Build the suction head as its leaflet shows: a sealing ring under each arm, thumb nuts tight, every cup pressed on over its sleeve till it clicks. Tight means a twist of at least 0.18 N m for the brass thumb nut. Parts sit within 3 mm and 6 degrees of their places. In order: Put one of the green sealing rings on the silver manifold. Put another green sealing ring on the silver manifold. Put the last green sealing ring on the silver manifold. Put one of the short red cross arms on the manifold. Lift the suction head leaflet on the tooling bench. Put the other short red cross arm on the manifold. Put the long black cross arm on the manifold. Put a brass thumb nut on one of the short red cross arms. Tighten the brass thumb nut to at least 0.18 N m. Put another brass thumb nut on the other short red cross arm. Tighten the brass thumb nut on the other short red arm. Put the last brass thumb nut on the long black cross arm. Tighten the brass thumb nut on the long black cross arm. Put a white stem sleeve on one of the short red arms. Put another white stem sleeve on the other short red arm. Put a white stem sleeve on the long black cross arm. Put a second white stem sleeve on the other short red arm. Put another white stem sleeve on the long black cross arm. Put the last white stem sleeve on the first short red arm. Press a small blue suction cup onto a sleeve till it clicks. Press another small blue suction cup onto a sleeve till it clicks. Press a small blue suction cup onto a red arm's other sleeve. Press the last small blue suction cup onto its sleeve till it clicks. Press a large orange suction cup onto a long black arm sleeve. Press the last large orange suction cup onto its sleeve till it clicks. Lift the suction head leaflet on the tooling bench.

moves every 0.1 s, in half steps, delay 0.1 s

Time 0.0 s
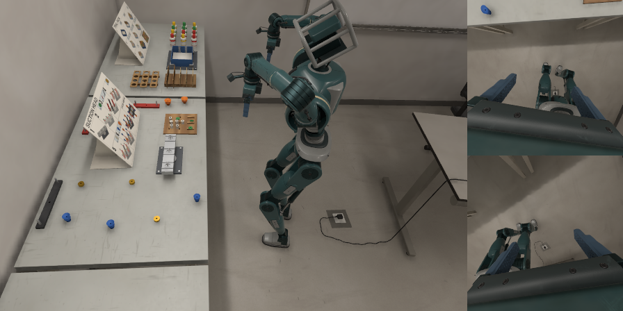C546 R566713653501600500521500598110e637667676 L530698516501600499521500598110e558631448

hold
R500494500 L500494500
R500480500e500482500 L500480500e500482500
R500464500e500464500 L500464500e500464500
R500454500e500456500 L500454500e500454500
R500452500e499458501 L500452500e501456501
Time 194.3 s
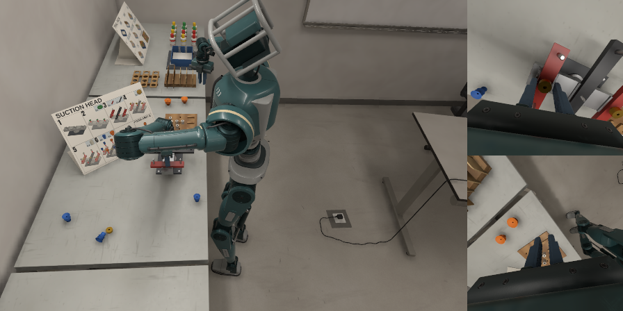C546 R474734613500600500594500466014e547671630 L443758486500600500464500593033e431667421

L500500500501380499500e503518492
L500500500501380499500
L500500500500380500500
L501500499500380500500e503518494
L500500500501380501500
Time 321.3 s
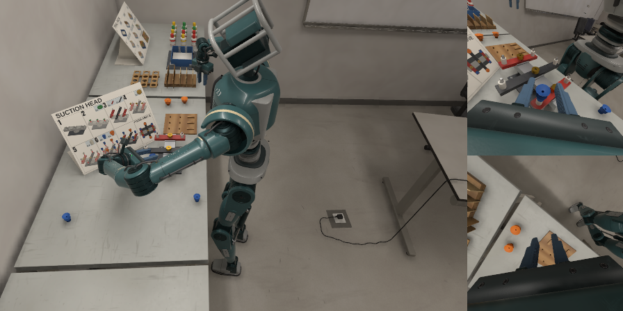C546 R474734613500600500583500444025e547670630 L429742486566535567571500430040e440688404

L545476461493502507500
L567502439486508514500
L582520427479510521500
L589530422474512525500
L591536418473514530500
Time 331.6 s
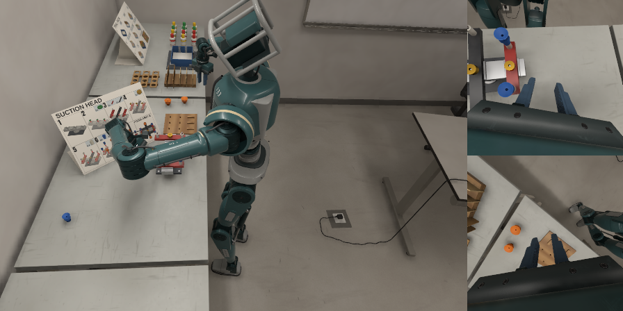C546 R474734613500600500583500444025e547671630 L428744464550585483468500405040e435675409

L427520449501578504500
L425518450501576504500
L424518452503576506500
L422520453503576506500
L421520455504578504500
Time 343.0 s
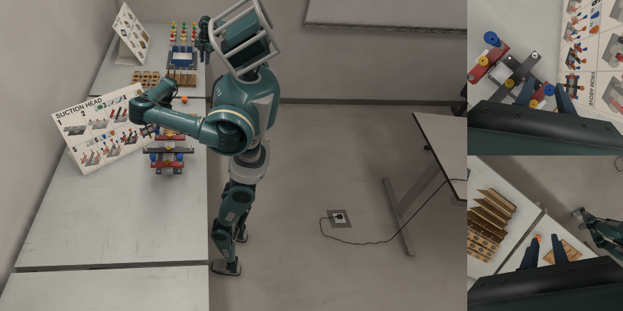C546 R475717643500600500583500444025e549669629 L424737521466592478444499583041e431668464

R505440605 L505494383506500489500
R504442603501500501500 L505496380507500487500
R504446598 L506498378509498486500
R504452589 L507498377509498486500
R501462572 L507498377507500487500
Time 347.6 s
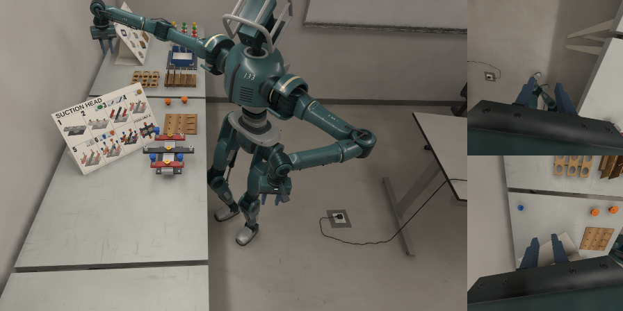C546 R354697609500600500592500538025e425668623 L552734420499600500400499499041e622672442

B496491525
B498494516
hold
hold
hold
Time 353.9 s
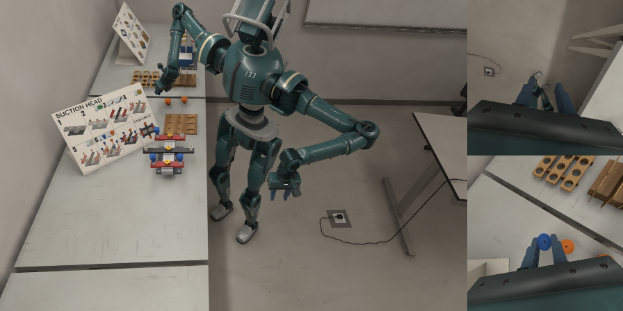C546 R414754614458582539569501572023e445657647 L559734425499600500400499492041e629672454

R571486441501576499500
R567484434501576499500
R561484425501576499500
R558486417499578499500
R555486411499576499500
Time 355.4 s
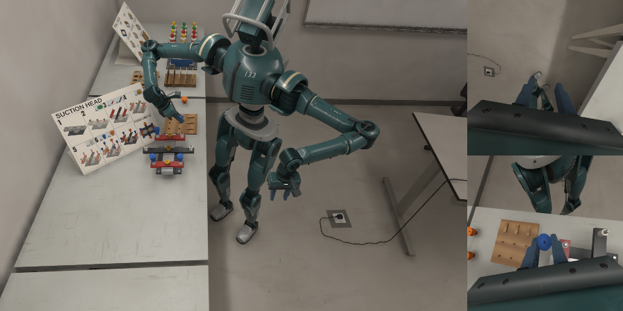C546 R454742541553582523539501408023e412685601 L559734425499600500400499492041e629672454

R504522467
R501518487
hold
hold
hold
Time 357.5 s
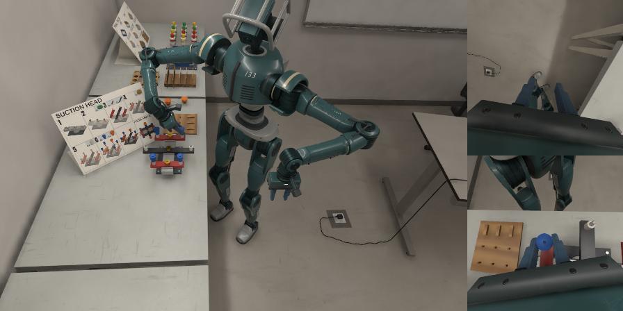C546 R456752533554582519533500406027e412690594 L559734425499600500400499492041e629672454

R500516500
R499518499
R500520500
R500524500
R500526500
R499502499
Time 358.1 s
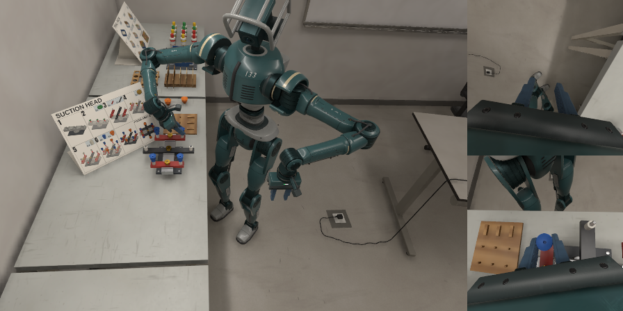C546 R456752533555581520533500406028e412690594 L559734425499600500400499492041e629672454

hold
hold
R500500500500500500500
hold
hold
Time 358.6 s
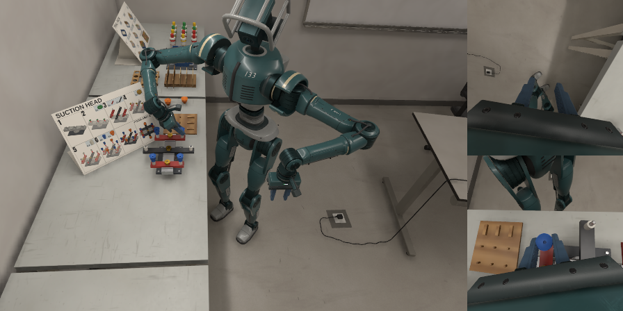C546 R456752532554582519533500406028e412690594 L559734425499600500400499492041e629672454

R500498500
R500494500
hold
hold
R500500500
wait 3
R500498500500500500513
hold
R499496501
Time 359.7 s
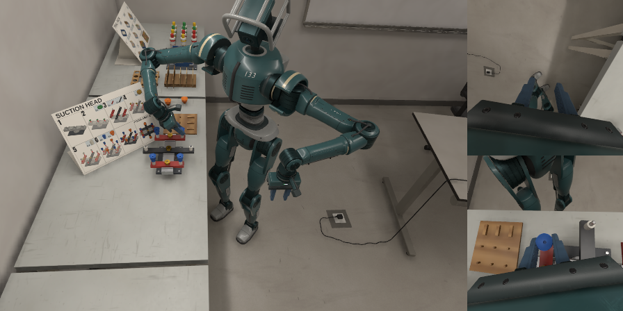C546 R456752532554582519533500406028e412690594 L559734425499600500400499492041e629672454

hold
R500494500
R500484500
R501470501
R500452503
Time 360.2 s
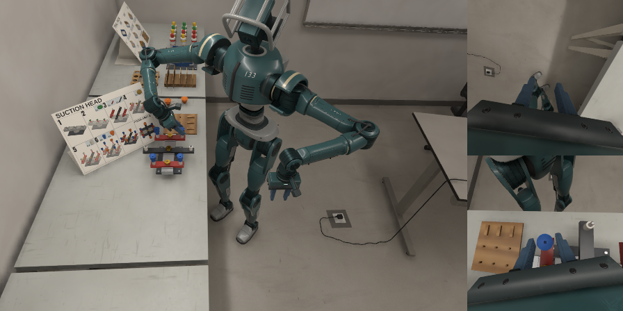C546 R456750533554582519533500406040e412689594 L559734425499600500400499492041e629672454

R499444513500500503510
R497456540500500503500
R491478568499502507500
R484504598496500513500
R480522616493500518500
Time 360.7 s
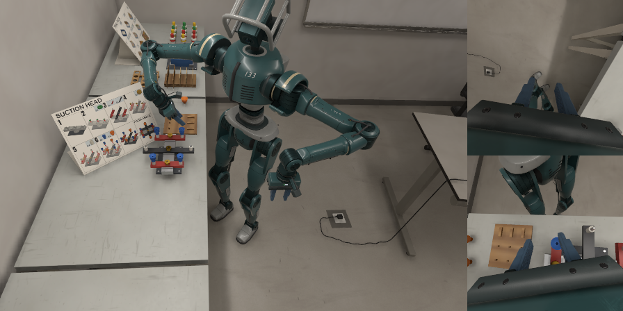C546 R455740538553583519533500406050e412683604 L559734425499600500400499492041e629672454

R476530623491500523500
R471530624493500527500
R464530623493500527500
R460532622493500527500e606428601
R453530620491502528500e614430581
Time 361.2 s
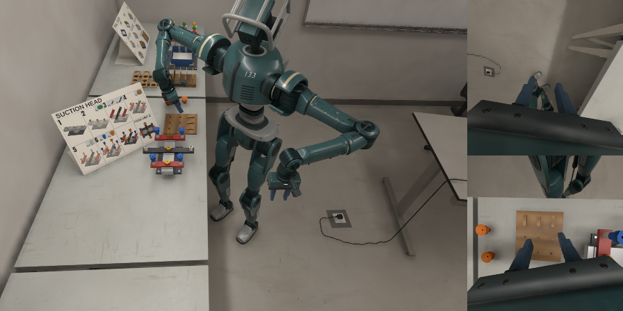C546 R448746573533594511533500405050e431669637 L559734425499600500400499492041e629672454

R446528619490502527500e614430564
R440528616490500527500e602440543
R438530613493500527500e585456528
R439530606494500523500e562472517
R445532595496500518500e538486510
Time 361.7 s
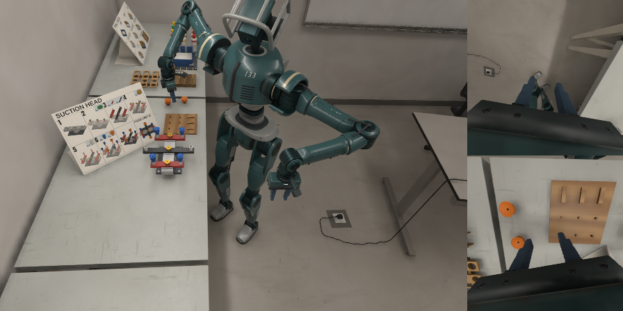C546 R433755604509600503532500405050e459652653 L559734425499600500400499492041e629672454

R457536573497500511500e513500504
R470536549499500507500
R482530524
R491522508
hold
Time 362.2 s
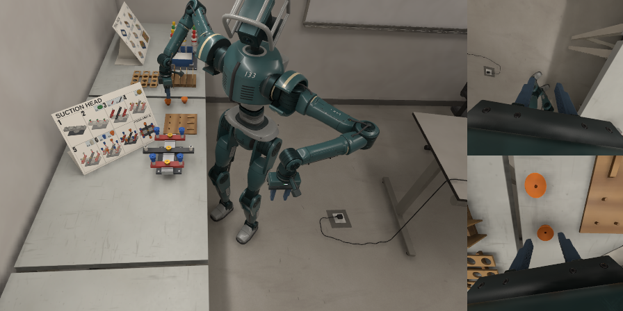C546 R423763622500600500532500405050e462652654 L559734425499600500400499492041e629672454

R500502500
hold
hold
R501512499
R501524496499500499500
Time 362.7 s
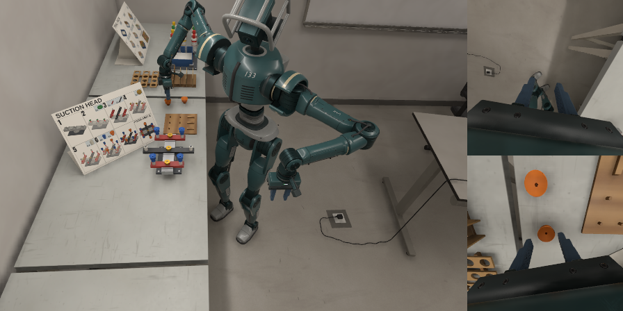C546 R423765622499600500533500405050e461653654 L559734425499600500400499492041e629672454

R501534496
R500536497
R499532499
R499526499
R500518500
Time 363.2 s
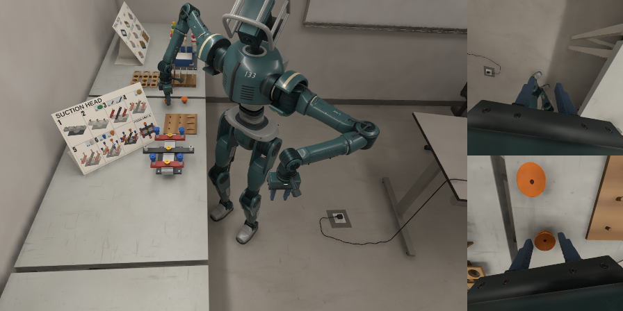C546 R423774621500600500533500405050e455657652 L559734425499600500400499492041e629672454

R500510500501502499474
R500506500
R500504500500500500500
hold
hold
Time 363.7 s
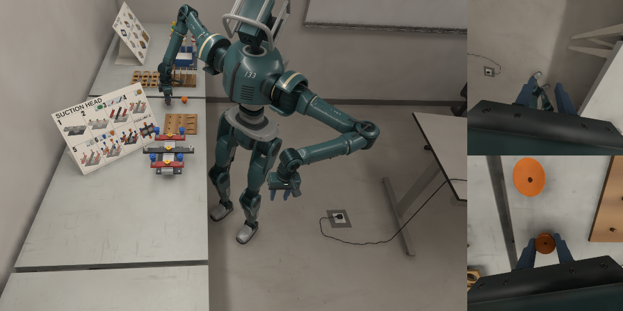C546 R423776621500600500532500405033e452658651 L559734425499600500400499492041e629672454

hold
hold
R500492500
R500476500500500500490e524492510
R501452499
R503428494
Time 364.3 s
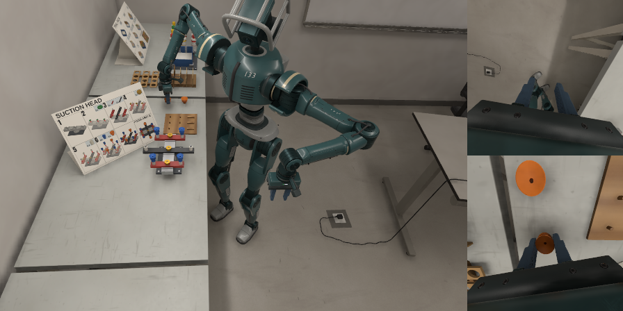C546 R423772621500600500532500405031e455658652 L559734425499600500400499492041e629672454

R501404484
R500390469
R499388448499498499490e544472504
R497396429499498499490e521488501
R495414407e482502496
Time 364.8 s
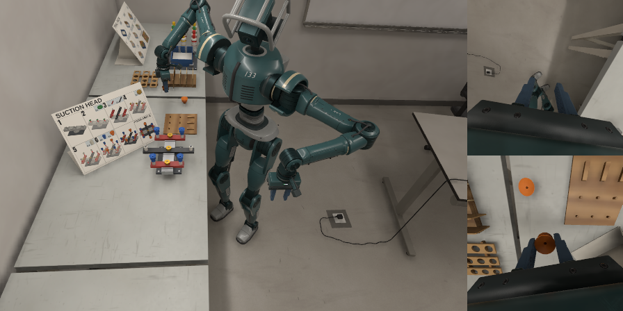C546 R423745612500600500532500405034e468648654 L559734425499600500400499492041e629672454

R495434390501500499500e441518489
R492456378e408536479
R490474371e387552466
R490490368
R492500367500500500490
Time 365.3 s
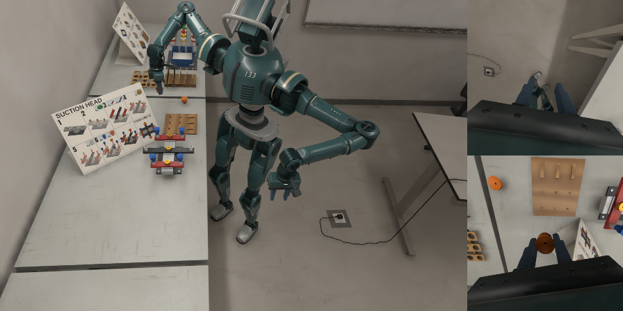C546 R420732582500600500532500405031e451654650 L559734425499600500400499492041e629672454

R490508368
R490514368
R490516368
R490516368497500500500
R490514368e445564374
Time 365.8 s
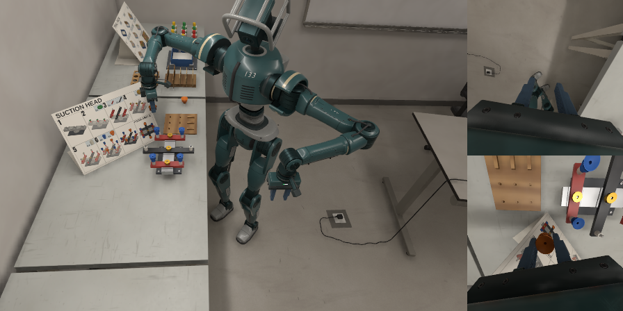C546 R418735546501600501532500405031e421676625 L559734425499600500400499492041e629672454

R492516370e459550368
R493518374e472538375
R492520384
R493526408
R496534434
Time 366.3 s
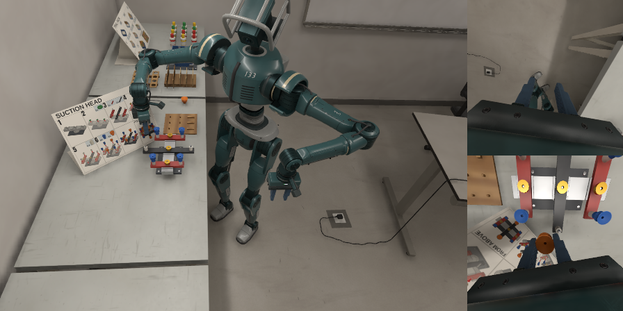C546 R416740513501600500532500405031e411689591 L559734425499600500400499492041e629672454

R496532462
R499526484
R499514496
hold
R499500501500500500490
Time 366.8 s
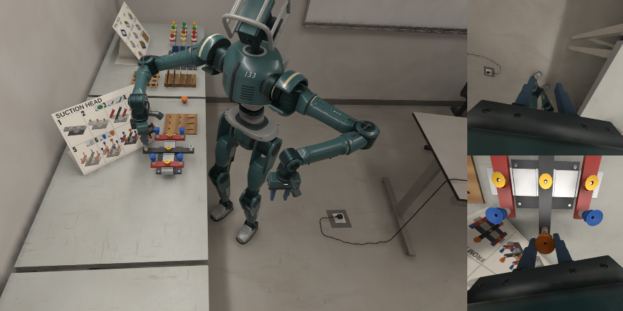C546 R415746506500600500532500405033e412693581 L559734425499600500400499492041e629672454

R501500501500500500490
hold
R500500500
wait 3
R500502500
R499504501
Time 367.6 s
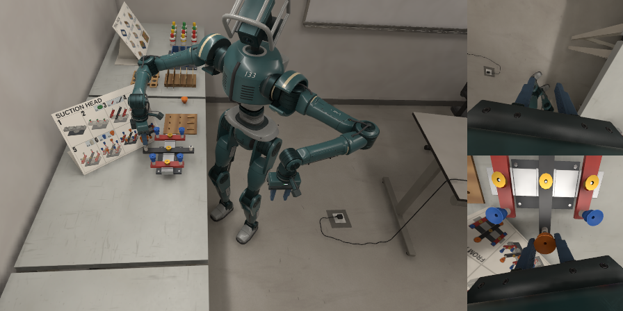C546 R415746506500600500532500405037e412693582 L559734425499600500400499492041e629672454

R496506501
R497508500
R500510500
R500512500
R500512500
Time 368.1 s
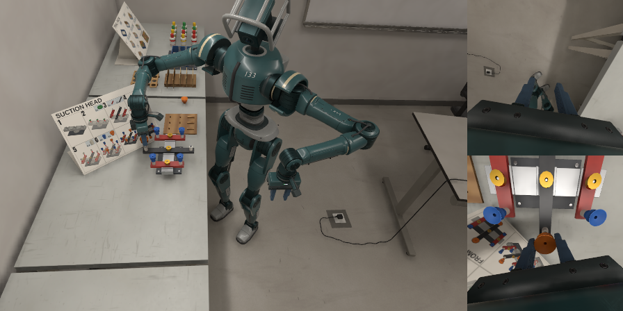C546 R415748506500600500532500405037e412694582 L559734425499600500400499492041e629672454

R500510500
R500510500
R500512500
R500514500
R500512500
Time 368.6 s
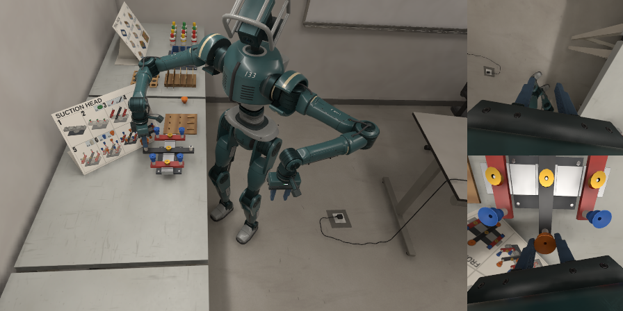C546 R415751506500600500532500405037e412695582 L559734425499600500400499492041e629672454

R500508500
R500510500
R500514500
R500516500
R500518500
R500522500
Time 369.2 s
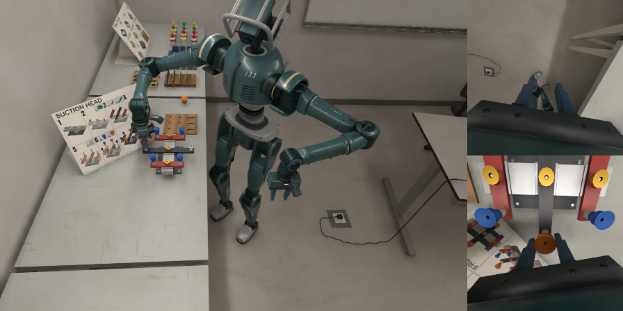C546 R415752506500600500532500405037e412696582 L559734425499600500400499492041e629672454

R499522499
R500526500
R500528500
R500532500
R497502497500500500500
R499502499500500497500
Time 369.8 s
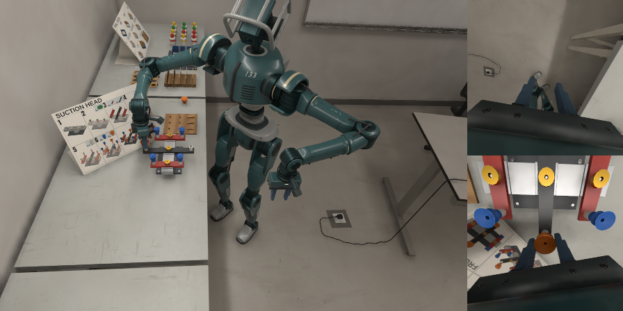C546 R415753506499600500532500405037e412696581 L560734425499600500400499492041e629672454

hold
hold
hold
hold
R500500500
R500496500
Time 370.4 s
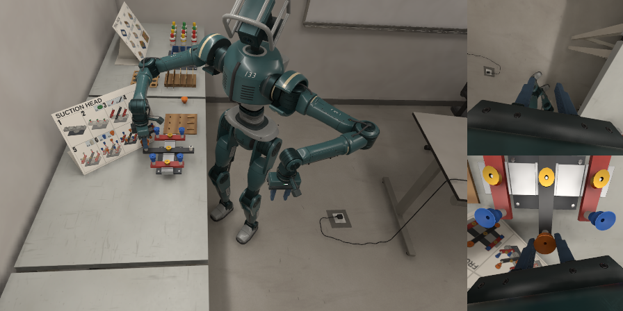C546 R415753506500600501532501405037e412696581 L559734425499600500400499492041e629672454

hold
hold
R499496499499500499513
hold
hold
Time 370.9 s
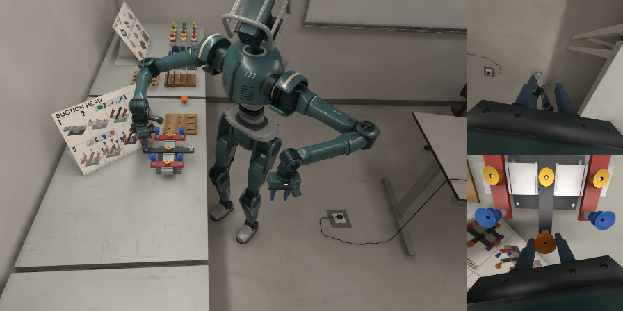C546 R415752506500600501532501405043e412696581 L559734425499600500400499492041e629672454

R501502501
R501500501
R501492501
R500478500
R500458500
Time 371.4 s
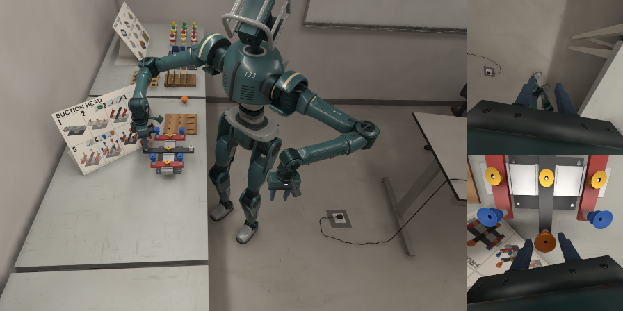C546 R415751506500600500532500405050e412695582 L559734425499600500400499492041e629672454

R500436503
R500414508
R501398518
R500392537
R497400557500500500500e493448547
